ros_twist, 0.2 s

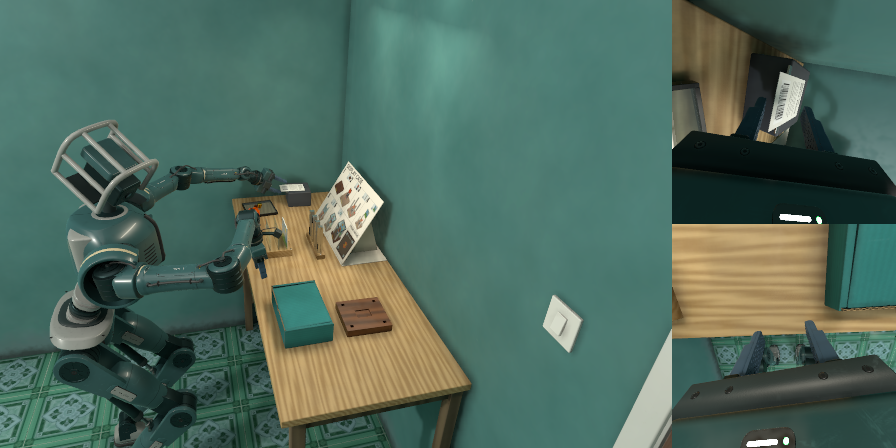R 472 -34 91, 17 3 -98, 17 -99 0, 55. L 672 654 89, 87 20 -45, 47 -4 88, 48. Base. Camera 294 -1417 1029, 27 84 -48, 96 -28 5

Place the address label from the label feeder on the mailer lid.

right_twist: {linear: {x: 0.000, y: 0.000, z: 0.000}, angular: {x: 0.00, y: 0.00, z: 0.00}}
right_gripper: {position: 0.028}
left_twist: {linear: {x: 0.000, y: 0.000, z: 0.000}, angular: {x: 0.00, y: 0.00, z: 0.00}}
left_gripper: {position: 0.008}
cmd_vel: {linear: {x: 0.000, y: 0.000}, angular: {z: 0.00}}
